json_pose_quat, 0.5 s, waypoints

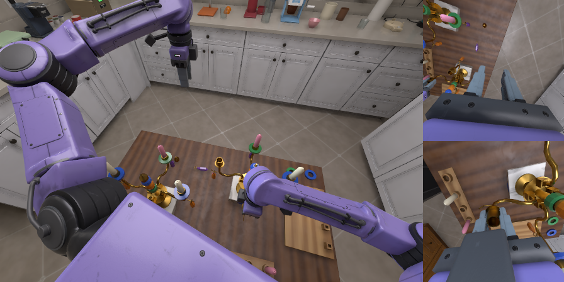R 300 -8 218, 1 0 -100, 97 23 0, 27. L 521 360 472, 0 0 -100, 93 36 0, 35. Base. Head 29 54. Camera 114 35 811, 51 28 -81, 48 -88 0
{"right": {"position": [0.300, -0.008, 0.218], "rotation": [0.003, 0.619, 0.785, 0.000], "gripper": 0.027}, "left": {"position": [0.521, 0.360, 0.472], "rotation": [0.002, -0.565, -0.825, -0.001], "gripper": 0.035}, "base": [0.000, 0.000, 0.000], "head": [0.498, 0.948]}

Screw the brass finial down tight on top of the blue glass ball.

{"right": {"position": [0.302, -0.011, 0.256], "rotation": [0.003, 0.629, 0.777, 0.000], "gripper": 0.041}, "left": {"position": [0.495, 0.375, 0.407], "rotation": [0.001, -0.574, -0.819, -0.001], "gripper": 0.054}, "head": [0.497, 0.948]}
